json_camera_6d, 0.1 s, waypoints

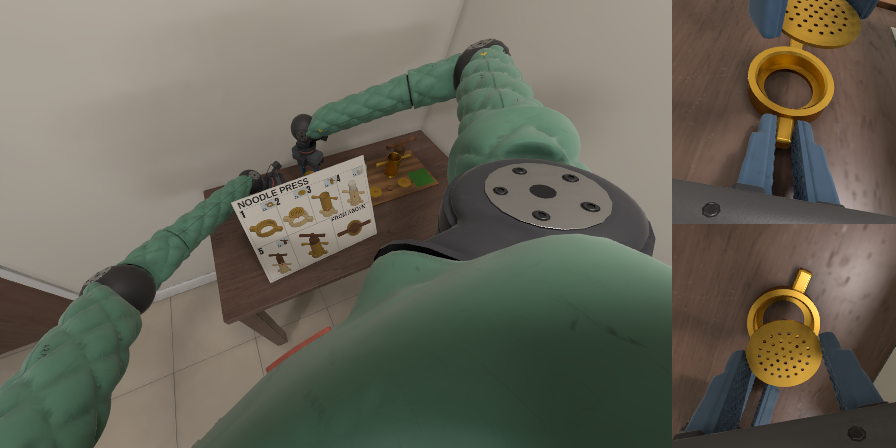R -104 -199 967, 0 55 84, 85 44 -29, 54. L -153 -144 1013, 76 4 65, 39 77 -51, 14. Base. Head -43 56. Camera 784, 0 -55 -84
{"right": {"position": [-0.104, -0.199, 0.967], "rotation": [0.523, -0.713, 0.467, 0.852, 0.435, -0.290], "gripper": 0.054}, "left": {"position": [-0.153, -0.144, 1.013], "rotation": [0.522, -0.636, -0.568, 0.389, 0.770, -0.505], "gripper": 0.014}, "base": [0.000, 0.000, 0.000], "head": [-0.750, 0.978]}

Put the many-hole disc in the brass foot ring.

{"right": {"position": [-0.103, -0.200, 0.968], "rotation": [0.522, -0.714, 0.466, 0.853, 0.436, -0.287], "gripper": 0.049}, "left": {"position": [-0.153, -0.144, 1.012], "rotation": [0.523, -0.639, -0.564, 0.389, 0.768, -0.509], "gripper": 0.000}, "base": [0.000, 0.000, 0.000], "head": [-0.738, 0.971]}
